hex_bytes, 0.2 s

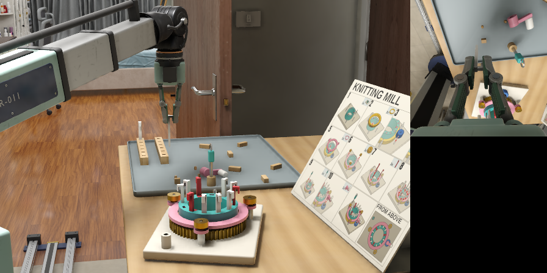R -87 309 1430, -1 100 0, 100 1 7, 12. Base. Camera 479, 0 24 97, 100 1 0

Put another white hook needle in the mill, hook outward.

67E8597EB80480563CFFF800800800
